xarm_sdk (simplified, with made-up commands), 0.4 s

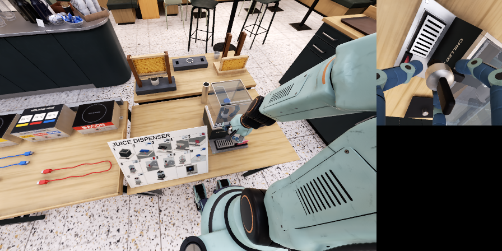R 289 -75 186, 24 0 -97, 97 1 24, 49, tips 0 -33 146, 29 16 147, -28 16 147. Base. Camera 40 197 739, 50 -10 -86, -19 -98 0
arm.set_servo_cartesian([289.3, -74.6, 186.3, 165.9, 0.3, 90.6])
arm.set_gripper_position(294)
arm.move_thumb(0.0, -32.8, 146.3)
arm.move_index(28.6, 16.0, 146.7)
arm.move_middle(-27.8, 16.1, 146.9)
base.move(0.0, 0.0, 0.0)

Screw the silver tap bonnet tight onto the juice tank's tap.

arm.set_servo_cartesian([289.8, -74.9, 186.3, 167.6, 1.7, 97.2])
arm.set_gripper_position(234)
arm.move_thumb(0.0, -28.8, 147.3)
arm.move_index(23.6, 14.0, 146.7)
arm.move_middle(-22.8, 13.1, 146.9)
